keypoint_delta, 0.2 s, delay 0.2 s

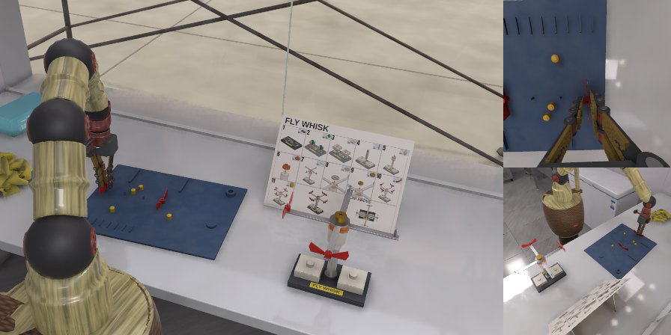R -430 1049 1459, 0 100 1, -97 0 24, 13. Base. Camera 1094, 2 55 83, 100 -4 0

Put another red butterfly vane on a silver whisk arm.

R580460473497501505505501494 B500500500
